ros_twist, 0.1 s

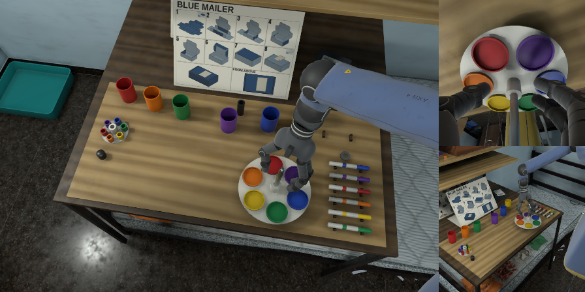R 628 -372 875, -29 19 -94, -57 -82 1, 68, tips 0 -46 177, 15 44 178, -15 44 178. Base. Camera 268 -207 1797, 44 1 -90, 0 -100 -1

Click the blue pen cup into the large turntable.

twist: {linear: {x: 0.236, y: -0.010, z: 0.080}, angular: {x: -0.17, y: -0.28, z: -0.26}}
gripper: {position: 0.068}
thumb: {thumb_x: 0.000, thumb_y: 0.000, thumb_z: 0.000}
index: {index_x: 0.000, index_y: 0.000, index_z: 0.000}
middle: {middle_x: 0.000, middle_y: 0.000, middle_z: 0.000}
cmd_vel: {linear: {x: 0.000, y: 0.000}, angular: {z: 0.00}}
